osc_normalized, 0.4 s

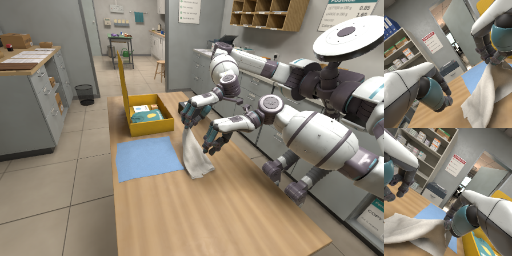R 840 -80 133, 43 2 -90, 90 5 43, 0, tips 24 57 150, 29 73 155, 6 64 152. L 832 95 125, 43 -1 -90, -90 4 -43, 0, tips 21 -47 152, 25 -70 155, 9 -54 89. Base. Camera 1122 535 525, -37 -77 -52, -92 39 7

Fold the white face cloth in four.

[0.000, 0.000, 0.000, 0.000, 0.000, 0.000, 1.00, 0.000, 0.000, 0.000, 0.000, 0.000, 0.000, 0.000, 0.000, 0.000, -0.069, -0.038, -0.092, 0.000, 0.000, 0.000, 0.87, -0.001, 0.033, 0.006, -0.007, -0.029, -0.001, 0.000, 0.001, 0.010, 0.000, 0.000, 0.000]
